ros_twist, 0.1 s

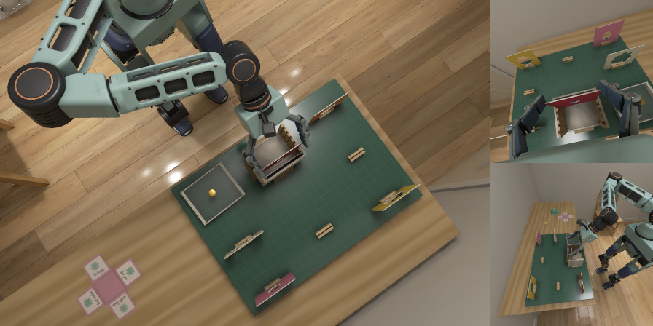R 561 -37 188, 64 -10 -76, -15 -99 0, 119. Base. Camera 597 -192 1070, -10 9 -99, 69 73 0

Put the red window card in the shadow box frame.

twist: {linear: {x: 0.000, y: -0.001, z: -0.135}, angular: {x: 0.00, y: 0.00, z: 0.00}}
gripper: {position: 0.117}
cmd_vel: {linear: {x: 0.000, y: 0.000}, angular: {z: 0.00}}
